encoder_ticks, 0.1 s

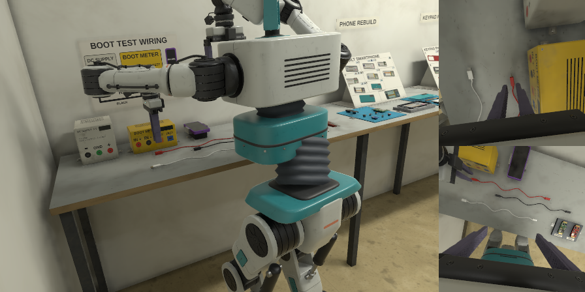R joints 125 12 -82 100 -54 97 -87, 305 9 299, 0 0 -100, 0 -100 0, 128. L joints 93 48 -95 96 92 -87 132, 489 250 67, 0 0 -100, 99 -11 0, 22. Torso joints 327. Base. Camera -615 603 424, 81 -47 -34, -52 -85 -8
3465,2187,1110,3187,1435,3155,1053,128,3108,2591,963,3136,3092,1058,3545,22,327,0,0,2048

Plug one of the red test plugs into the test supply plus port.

3465,2187,1110,3186,1435,3155,1053,128,3101,2590,961,3135,3087,1065,3547,22,327,0,0,2048
